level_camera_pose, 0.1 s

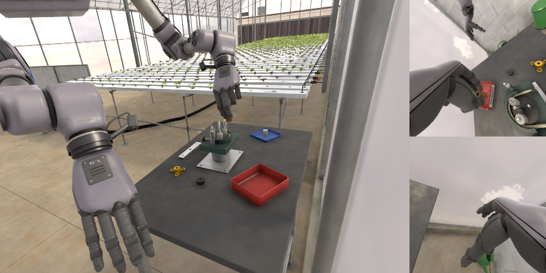R -148 279 269, 0 100 0, 56 0 -83, 96, tips 15 -12 123, 26 105 124, 5 106 125, -16 106 122, -40 102 103. L 53 215 642, 20 98 -5, 24 0 97, 12, tips 15 -33 124, 22 -60 125, 5 -60 125, -12 -42 56, -28 -40 51. Camera 412, -3 41 91, 100 8 0
R463570317500600500556500417096t500500500i500500500m500500500r500500500l500500500 L513554410520598495524500597012t500500500i500500500m500500500r500500500l500500500

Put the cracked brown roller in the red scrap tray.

L520560400520598498509500600000t501491498i500504499m500505498r500499499
